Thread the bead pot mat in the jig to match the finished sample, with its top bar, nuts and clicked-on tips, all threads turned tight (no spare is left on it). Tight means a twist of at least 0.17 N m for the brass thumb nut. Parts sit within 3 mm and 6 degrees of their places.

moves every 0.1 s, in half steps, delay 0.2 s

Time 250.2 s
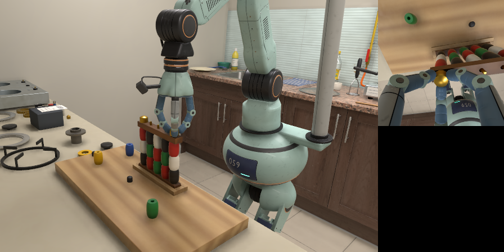C518 R492561429500600500508500600019t500482646i516509646m485509646e540463491

hold
hold
hold
R500498500500498500500t500507497i493496496m507495496
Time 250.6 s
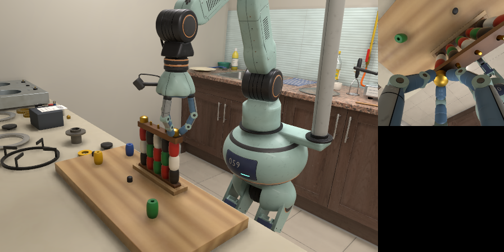C518 R492561429500600500544500590019t500482646i516509646m485508646e540463491

R500498500500490500500t500500499i499500500m501500500
R500498500500454500500t500498500i502501500m498501500
R499498502500416500500t500497500i503501500m497502500
R499498502498400499500
R500500500498398499500i501500500
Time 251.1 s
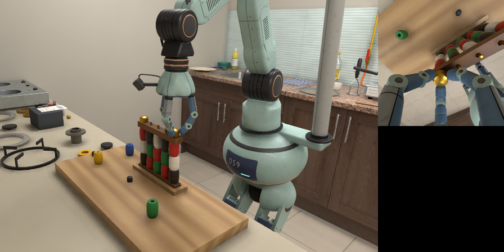C518 R492561429500600500529500596022t500480646i517510646m483509647e540463491

R500500500500396500500
R500500500500398500500
R500500500500398500500t500499500i500501500m499501500
R500500500500396500500i501501500
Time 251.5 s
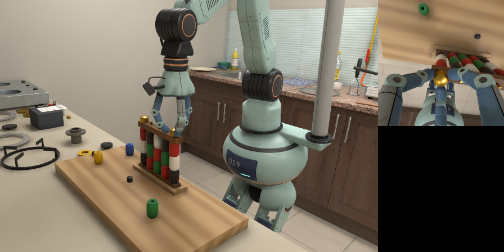C518 R492561429500600500455500589027t500478646i519510646m481510646e540463491

R500500500500396500500
R500500500498398499500
R500500500498396499500
R500500500500398500500
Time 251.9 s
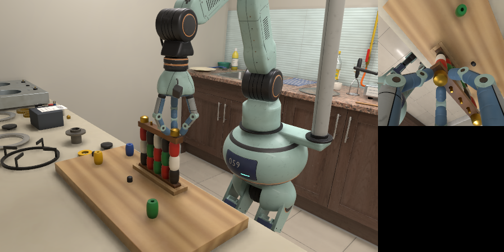C518 R492561429500600500405500532029t500478646i519511646m481511646e540463491

R500500500500398500500t500499500
R500500500500398500500
R500500500500396500500
R500500500500396500500
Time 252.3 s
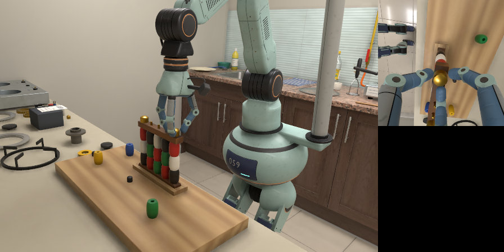C518 R492561429500600500410500456029t500477646i520511646m481511646e540463491

R500500500500398500500
R500500500498396499500
R500500500498396499500
R500500500500396500500
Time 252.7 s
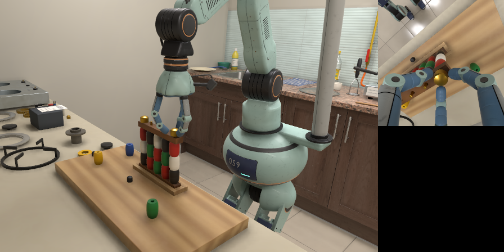C518 R492561429500600500467500406030t500477646i520511646m481511646e540463491

R500500500500398500500
R500500500500398500500
R500500500499398502500
R500500500499398502500
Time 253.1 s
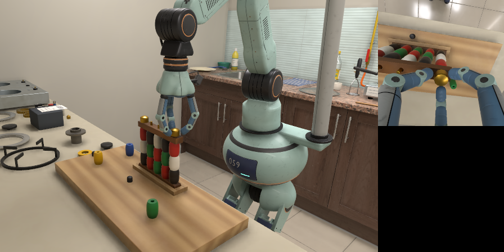C518 R492561429500600500544500410030t500477646i520511646m481511646e540463491

R500500500500398500500
R500500500500398500500
R500500500500398500500
R500500500500398500500
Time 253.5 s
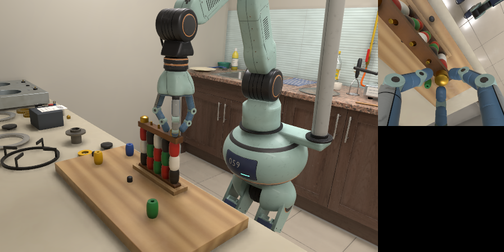C518 R492561429500600500594500466030t500477646i520511646m481511646e540463491

R500500500498396499500
R500500500498404499500
R500500500500442500500
R500500500500480500500
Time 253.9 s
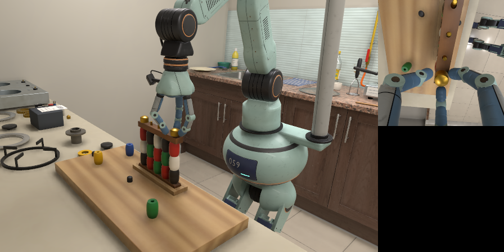C518 R492561429500600500591500542030t500477646i520511646m481511646e540463491

hold
hold
R503500500500502500500t500504500i497498500m504498500
R503500500500506500500
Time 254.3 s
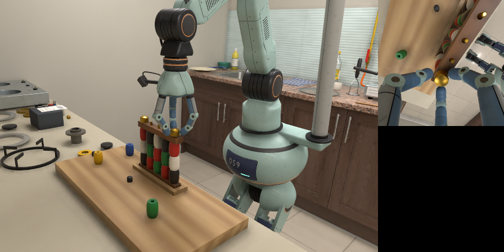C518 R492561429500600500576500565030t500477646i520511646m481511646e540463491

R500500500500512500500t500504500m504498500
R500500500500524500500t500504500i497498500m504497500
R500502500500558500500t500504500i501501500m500499500
R500502500502592501500t500502499i496499499m504497498
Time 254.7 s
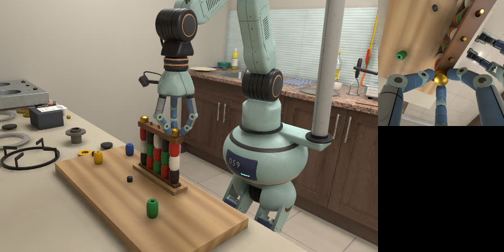C518 R492561429500600500579500561023t500480646i518510646m484510647e540463491

R500502500502606501500t500506496i490495495m510494494
R500500500500608500500t500510494i483491491m516491490
R500500500500608500500t500512494m516490491
R500500500500610500500m514491492
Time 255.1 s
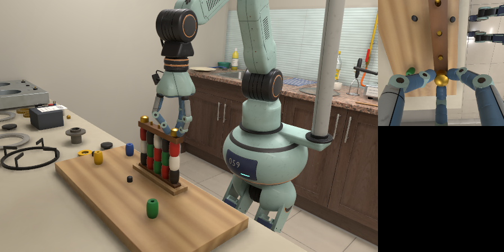C518 R492561429500600500600500505021t500482646i517509646m485509646e540463491

R500498500500610500500t500511495
R500498500500608500500
R500498500501610498500
R500498500501608498500
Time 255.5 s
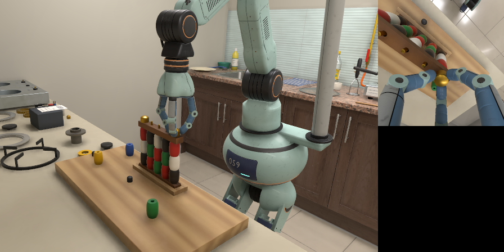C518 R492562429500600500572500431019t500482646i517508646m486509645e540463491

R501498498502608501500
R501498498502608501500
R501498498500608500500
R500498500500610500500
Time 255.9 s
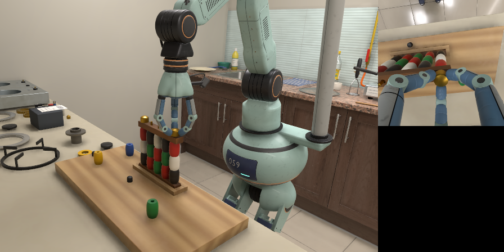C518 R492562429500600500497500400019t500482646i516508645m486508645e540463491

R502498501500608500500
R503498500500608500500
R501498498500610500500
R501498498500608500500
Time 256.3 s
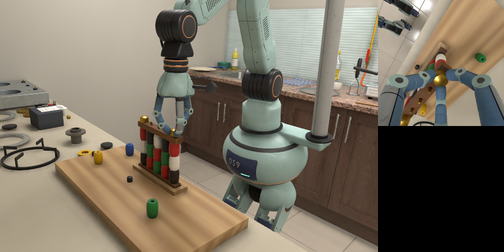C518 R492562429500600500425500434019t500482646i516508645m486508646e540463491

R501498498500608500500
R501498498500608500500
R501498498500608500500
R501498498500606500500
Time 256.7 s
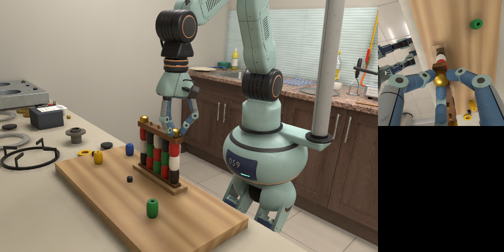C518 R492562429500600500401500510019t500482646i516509645m486509646e540463491

R501498498500608500500
R501498498500610500500
R501498498500610500500
R500498500502608501500
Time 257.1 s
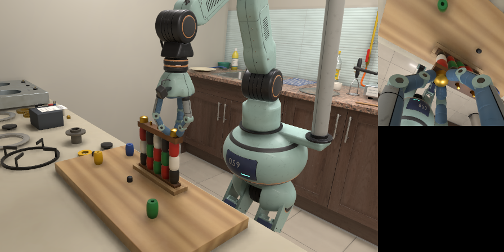C518 R492562429500600500440500580019t500482646i516509646m486509646e540463491

R500498500502608501500
R500498500500602500500
R502498501500562500500
R500498500500522500500
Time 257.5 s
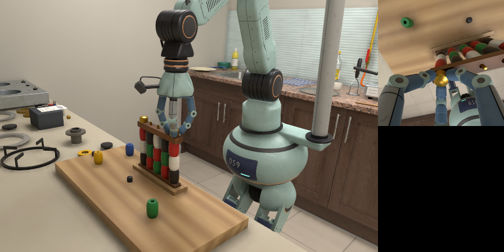C518 R492562429500600500518500598019t500482646i516509646m486509646e540463490

R500498500
hold
hold
hold
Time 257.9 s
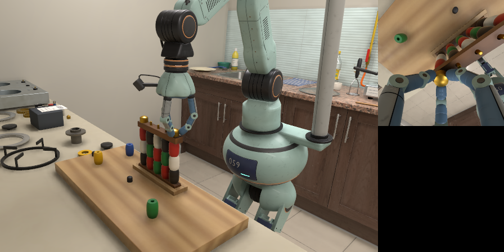C518 R492562429500600500545500589019t500482646i516509645m486509646e540463491

hold
R500496500
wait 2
R502498501500498500500t500507497i490495496m508494496
R502496501500488500500t500502499i497498499m503498499
R500496500500454500500t500499500i501500500m499501500
R500498500500418500500t500497500i503501500m498502500
R500498500500400500500
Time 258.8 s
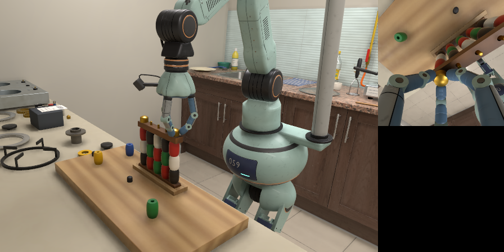C518 R492561429500600500541500591020t500482646i516509646m485509646e540463491

R500500500500398500500
R500500500500396500500i500500499
R500500500498398499500
R500500500498398499500i499500500
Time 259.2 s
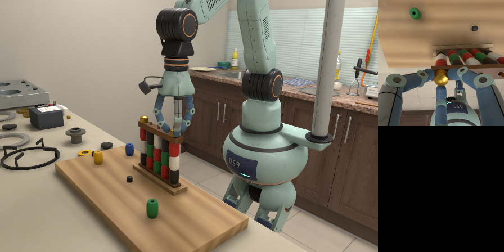C518 R492561429500600500474500596026t500479646i519510646m483510646e540463491

R500500500500398500500
R500500500500398500500
R500500500500396500500
R500500500498398499500
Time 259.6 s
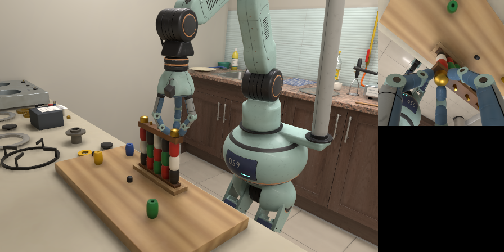C518 R492561429500600500414500551026t500479646i518510646m483510646e541463491

R500500500498396499500
R500500500500396500500
R500500500500398500500m501500499
R500500500500398500500
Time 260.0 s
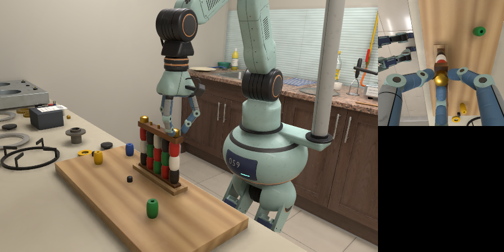C518 R492561429500600500403500475026t500479646i518510646m483511646e541463491

R500500500500398500500
R500500500500398500500
R500500500498396499500
R500500500498396499500
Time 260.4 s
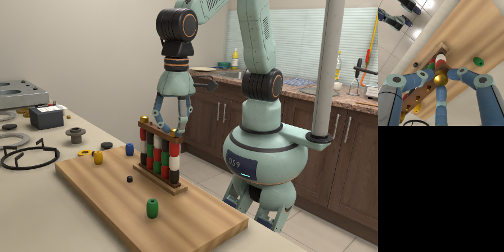C518 R492561429500600500448500414025t500479646i518510646m483511646e541463491

R500500500500396500500
R500500500500396500500
R500500500500396500500
R500500500499400502500
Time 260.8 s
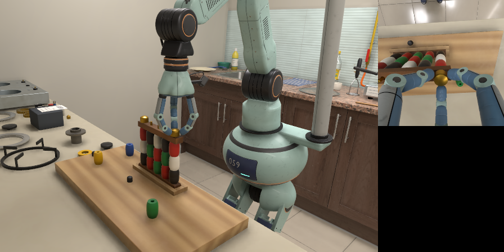C518 R492561429500600500524500403025t500479646i518510646m483511646e540463491

R500500500499398502500
R500500500500396500500
R500500500500396500500
R500500500500398500500
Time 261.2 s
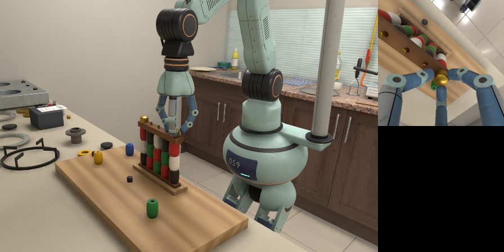C518 R492561429500600500585500448025t500479646i518510646m483511646e541463491

R500500500500398500500i501500500m498501500
R500500500498398499500
R500500500498406499500t500499501i501501501m498501501
R500500500500440500500m498500501
